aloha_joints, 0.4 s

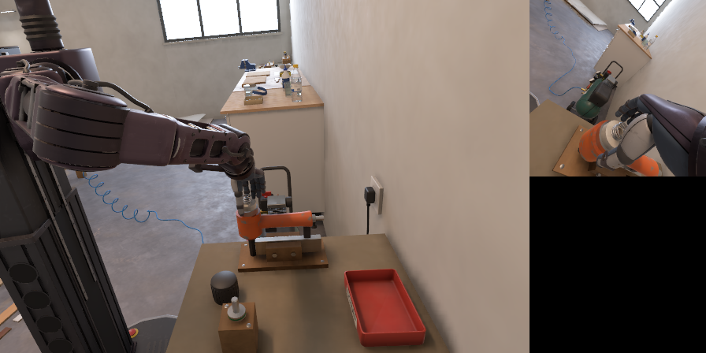R joints 91 62 -114 114 97 -34 -27, 424 -148 162, 0 0 -100, 34 94 0, 63, tips 13 1 105, 18 77 106, 3 77 106, -10 77 102, -23 78 91. Torso joints 721. Base. Camera 398 -809 524, 11 90 -41, 98 -15 -9
[1.580, 1.074, -1.994, 1.993, 1.694, -0.586, -0.467, 0.78, 0.013, 0.001, 0.105, 0.018, 0.077, 0.106, 0.003, 0.077, 0.106, -0.010, 0.077, 0.102, -0.023, 0.078, 0.091, 0.721, 0.000, 0.000, 0.000]

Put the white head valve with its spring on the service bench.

[1.581, 1.075, -1.993, 1.994, 1.693, -0.587, -0.467, 0.65, 0.013, 0.007, 0.105, 0.018, 0.071, 0.106, 0.003, 0.069, 0.106, -0.010, 0.070, 0.102, -0.023, 0.070, 0.092, 0.721, 0.000, 0.000, 0.000]
